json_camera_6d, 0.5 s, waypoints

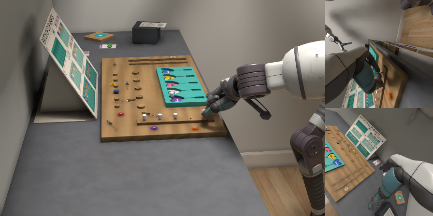R -11 -480 2154, 0 92 40, -88 19 -43, 119, tips 21 -14 152, 30 130 154, 6 130 155. L 123 11 1615, -71 53 47, -25 44 -86, 0, tips 24 -42 134, 27 -68 136, 9 -55 84. Camera 696, 0 -92 -40
{"right": {"position": [-0.011, -0.480, 2.154], "rotation": [0.469, 0.348, -0.812, -0.883, 0.189, -0.429], "gripper": 0.119, "thumb": [0.021, -0.014, 0.152], "index": [0.030, 0.130, 0.154], "middle": [0.006, 0.130, 0.155]}, "left": {"position": [0.123, 0.011, 1.615], "rotation": [0.665, 0.724, 0.182, -0.247, 0.443, -0.862], "gripper": 0.000, "thumb": [0.024, -0.042, 0.134], "index": [0.027, -0.068, 0.136], "middle": [0.009, -0.055, 0.084]}}

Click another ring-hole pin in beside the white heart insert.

{"right": {"position": [-0.011, -0.480, 2.154], "rotation": [0.469, 0.349, -0.811, -0.883, 0.189, -0.430], "gripper": 0.119, "thumb": [0.021, -0.014, 0.152], "index": [0.030, 0.130, 0.154], "middle": [0.006, 0.130, 0.155]}, "left": {"position": [0.125, 0.007, 1.612], "rotation": [0.670, 0.720, 0.182, -0.248, 0.448, -0.859], "gripper": 0.001, "thumb": [0.025, -0.046, 0.132], "index": [0.028, -0.065, 0.134], "middle": [0.009, -0.055, 0.084]}}
